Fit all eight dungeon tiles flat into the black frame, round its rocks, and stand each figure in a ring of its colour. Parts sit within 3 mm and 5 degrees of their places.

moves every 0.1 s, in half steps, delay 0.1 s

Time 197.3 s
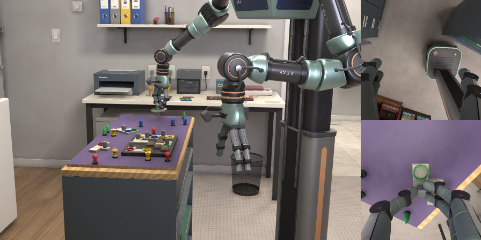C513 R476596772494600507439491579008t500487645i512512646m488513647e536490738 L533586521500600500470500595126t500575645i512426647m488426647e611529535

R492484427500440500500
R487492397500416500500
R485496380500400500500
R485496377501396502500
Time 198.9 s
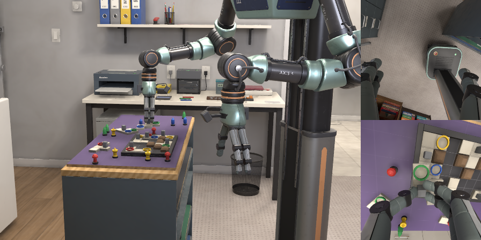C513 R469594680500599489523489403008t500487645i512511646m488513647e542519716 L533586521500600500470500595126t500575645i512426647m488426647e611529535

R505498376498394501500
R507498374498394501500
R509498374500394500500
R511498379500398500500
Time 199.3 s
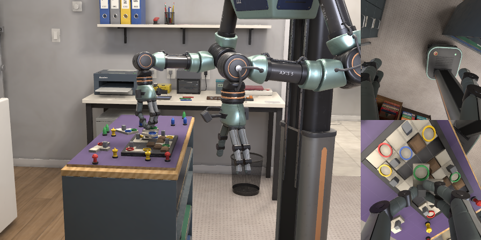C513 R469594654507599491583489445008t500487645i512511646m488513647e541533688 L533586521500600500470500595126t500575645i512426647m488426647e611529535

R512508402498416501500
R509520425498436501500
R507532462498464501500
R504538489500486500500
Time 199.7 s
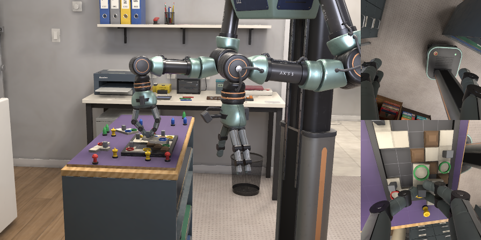C513 R471597635511599496599489495008t500487645i512511646m488513647e541535663 L533586520500600500470500595126t500575645i512426647m488426647e611529535

R503528503
hold
hold
hold
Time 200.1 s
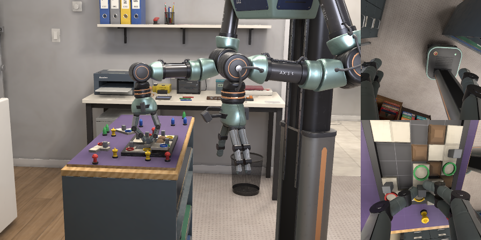C513 R471602635511599496599489498008t500487645i512511646m488513647e540535661 L533586521500600500470500595126t500575645i512426647m488426647e611529535

hold
hold
hold
R501500504
hold
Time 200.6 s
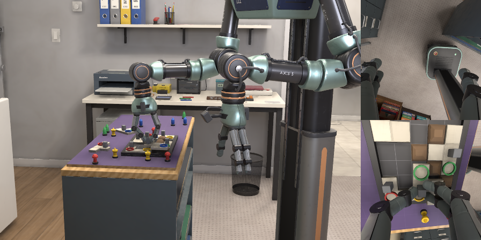C513 R471601635511599496599489498008t500487645i512511646m488513647e540535661 L533586521500600500470500595126t500575645i512426647m488426647e611529535

hold
hold
R501500502500496500500
R498502501498494501500
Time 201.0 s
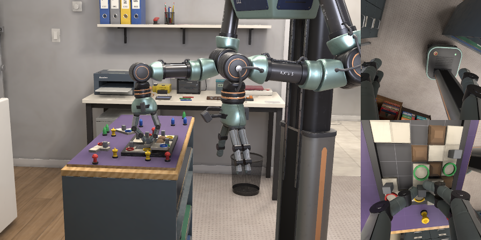C513 R471602635511599496599489498008t500487645i512511646m488513647e540535662 L533586521500600500470500595126t500575645i512426647m488426647e611529535

R498502501
R501504502
R501508502
R501510502
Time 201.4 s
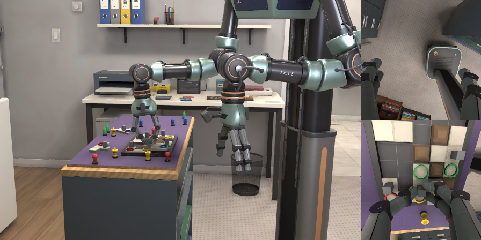C513 R471603635511599496599489501008t500487645i512511646m488513647e540535662 L533586521500600500470500595126t500575645i512426647m488426647e611529535

R503510500
R504508502
R504506502
R501506502
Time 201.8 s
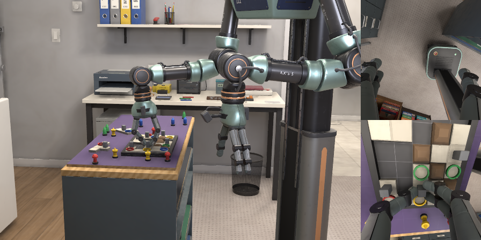C513 R471605635511599496599489500008t500487645i512511646m488513647e540535662 L533586521500600500470500595126t500575645i512426647m488426647e611529535

hold
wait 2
Rt500504499i500498500m500495498
Rt500501500i500499500m500498500
Rt500499500i500501500m500501500
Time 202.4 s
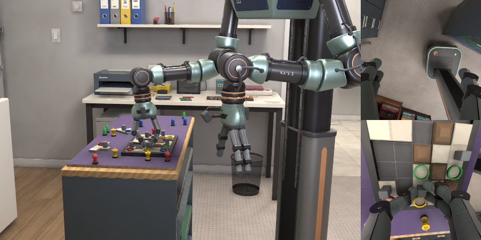C513 R471606635511599496599489500008t500487645i512512647m488513647e540535662 L533586521500600500470500595126t500575645i512426647m488426647e611529535

Rt500498500i500502500m500502500
Rt500497500i500504500m500503500
Rt500496500i500505500m500504500
Rt500494500i500507500m500507500
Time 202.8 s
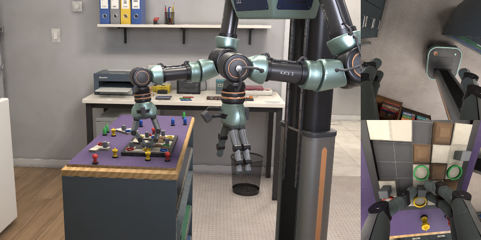C513 R471606635511599496599489500013t500484646i512514647m488515647e540535662 L533586521500600500470500595126t500575645i512426647m488426647e611529535

Rt500495500i500506500
Rt500496500
Rm500501500
R501496502
R501492502
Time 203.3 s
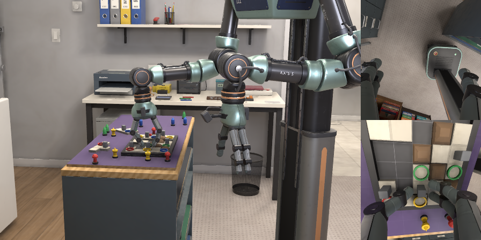C513 R471606635511599496599489500026t500478646i512521647m488521647e540535662 L533586521500600500470500595126t500575645i512426647m488426647e611529535

R501486502
R498474501
R490462504500502500500
R461466507503508500500
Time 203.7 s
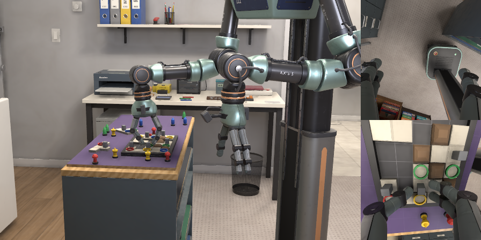C513 R471603635511599496599489500026t500478646i512521647m488521647e540535662 L533586521500600500470500595126t500575645i512426647m488426647e611529535

R430480511503514500500
R401494515503520500500
R383498518503524500500
R378500519504524502500
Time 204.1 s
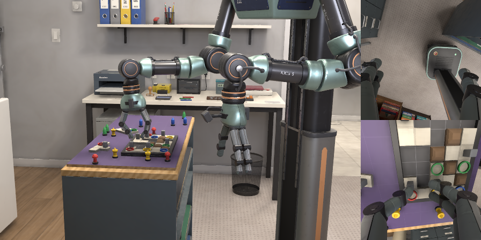C513 R458599637510599497599489491026t500478646i512521647m488521647e528533662 L533586520500600500470500595126t500575645i512426647m488426647e611529535

R384502519503524503500
R414506514503518503500
R444510512503512503500
R477508504
